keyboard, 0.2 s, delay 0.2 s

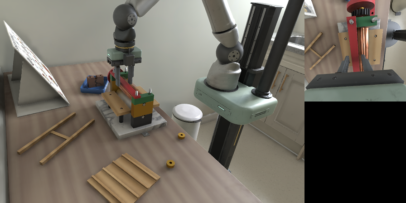R -75 350 731, 0 100 0, 86 0 51, 37. Base. Camera 506, 4 50 86, 100 -8 0

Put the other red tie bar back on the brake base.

> r8
